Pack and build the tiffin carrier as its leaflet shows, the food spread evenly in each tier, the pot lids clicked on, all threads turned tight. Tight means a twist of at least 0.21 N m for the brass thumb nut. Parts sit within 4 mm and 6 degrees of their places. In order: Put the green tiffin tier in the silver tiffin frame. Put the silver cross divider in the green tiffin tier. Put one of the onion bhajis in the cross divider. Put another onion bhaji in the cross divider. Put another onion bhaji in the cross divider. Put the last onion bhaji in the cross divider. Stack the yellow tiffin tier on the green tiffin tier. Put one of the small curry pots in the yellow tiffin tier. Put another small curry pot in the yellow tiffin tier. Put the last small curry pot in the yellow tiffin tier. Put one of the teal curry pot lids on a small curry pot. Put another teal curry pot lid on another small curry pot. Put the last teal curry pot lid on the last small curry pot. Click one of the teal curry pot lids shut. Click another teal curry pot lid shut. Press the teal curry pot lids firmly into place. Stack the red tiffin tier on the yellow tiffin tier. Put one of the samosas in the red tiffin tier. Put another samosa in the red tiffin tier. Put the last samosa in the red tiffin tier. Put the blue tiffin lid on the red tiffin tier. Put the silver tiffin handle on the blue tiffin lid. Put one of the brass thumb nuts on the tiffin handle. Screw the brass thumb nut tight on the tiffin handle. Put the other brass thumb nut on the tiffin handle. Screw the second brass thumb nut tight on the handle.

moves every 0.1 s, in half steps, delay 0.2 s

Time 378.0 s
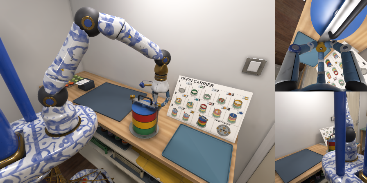C530 R527612402500600500552500585023t500480646i517509646m483510646e455512387

R502500499500588500500
R502500499500600500500
R502500499500602500500
R502500499500602500500
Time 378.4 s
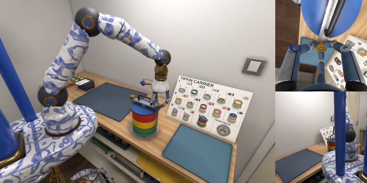C530 R527612402500600500579500561023t500480646i517509646m483511646e455513389

R499500498500580500500
R499500498500542500500
Ri488498495m510492494
hold
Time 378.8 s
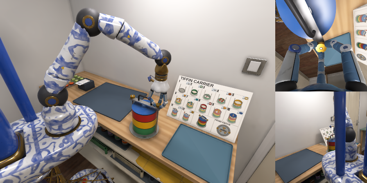C530 R527612402500600500600500498023t500480646i518508646m483510646e454513393

hold
R500500500500500500500t500504498i494499498m505496497
Rt500499500i500499500m501500500
Ri501500500m499500500
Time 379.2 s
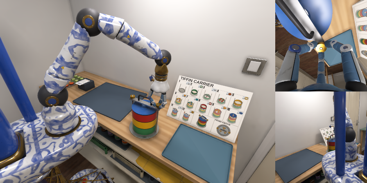C530 R527612402500600500600500492023t500480646i518509646m483510646e454513393

Rt500498500i501501500m499501500
Rt500498500i502502500m498501500
Rt500497500i502502500m498501500
Ri502502500m498501500
Rt500498500m498501500
Ri501502500m498501500
Rt500499500
R500498500m498500500
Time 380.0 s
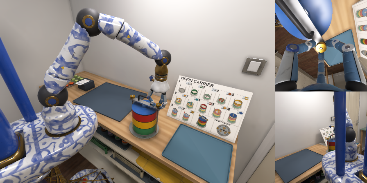C530 R527612402500600500600500492034t500475646i522512646m479513646e454513393

R499494498
R499486498500498500500
R500476500
R500476500
R500486500
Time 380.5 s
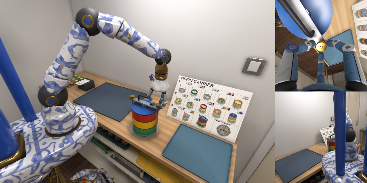C530 R527610402500600500600500493035t500474646i522512646m478513646e454513393

hold
hold
hold
hold
R500498500500456500500t500505500i496498500m504498500
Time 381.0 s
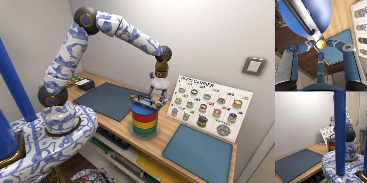C530 R527608402500600500600500493035t500474646i522512646m478513646e453512393

R500498500500412500500t500511500i491495500m509495500
R500498500499394498500t500501500i499499500m501499500
R500500500502392499500t500505498i494497498m506497498
R500500500500392500500t500503500i498499500m502499500
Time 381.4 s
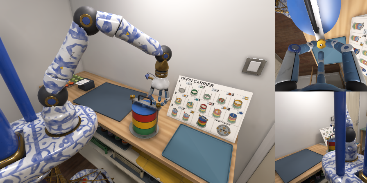C530 R527607402500600500591500541022t500482647i517509646m483510646e453511390

R500500500500390500500t500504501
R500500500500390500500t500503501i498499501m502499501
R500500500500390500500t500501500i500500501m500500501
R500500500500392500500t500505498i495497498m505497498
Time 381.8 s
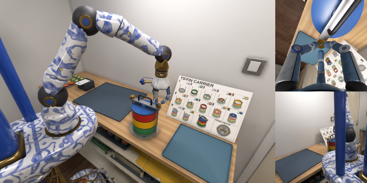C530 R527607402500600500544500590018t500484647i515509646m484509646e454511387

R500500500500392500500t500501500i498499500m501499500
R500500500500392500500t500502500i497498499m503498499
R500500500500392500500t500504498i494497497m506497497
R498500501500390500500t500499501i501500501m500500501
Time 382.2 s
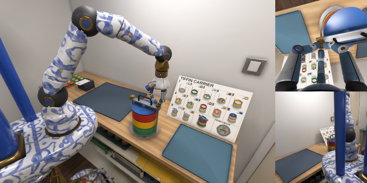C530 R527607402500600500458500591012t500486646i512507646m487507646e455512382

R500500500500390500500i502501501
R500500500500392500500t500496501
R500500500500398500500
R498506501500434500500
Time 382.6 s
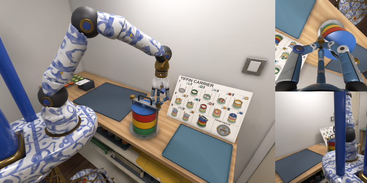C530 R527607402500600500406500534012t500486647i512507646m488507647e456512378

R500512500
hold
hold
R499504498500508500500
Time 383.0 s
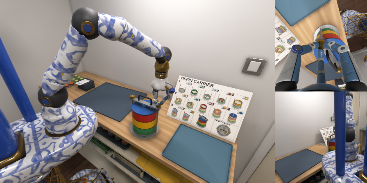C530 R527608402500600500400500506013t500485646i513507646m488507646e457513376

R499506498500548500500
R500506500500590500500
R502506499500612500500i500501501
R502506499500616500500
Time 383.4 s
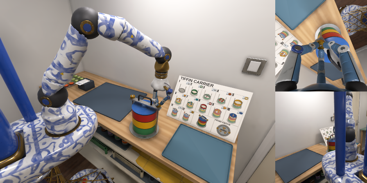C530 R527609402500600500407500536013t500485646i513506646m488508646e457513378

R501506498500618500500i500502501
R500508500500618500500
R500508500498620501500m498498501
R502506499498618501500
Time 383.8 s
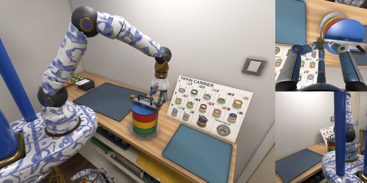C530 R527609402500600501464499593013t500485646i513506646m488508646e455512382

R501506498501616502500
R501506498500618500500i500503501m498498501
R499508498500618500500
R499508498500618500500i500502501m497498501
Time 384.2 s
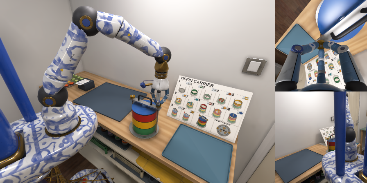C530 R527609402500600501545499589013t500485646i513507646m488508646e454512387

R499506498501618502500
R499506498501618502500
R499508498501618502500i501502501m497498501
R499506498500618500500
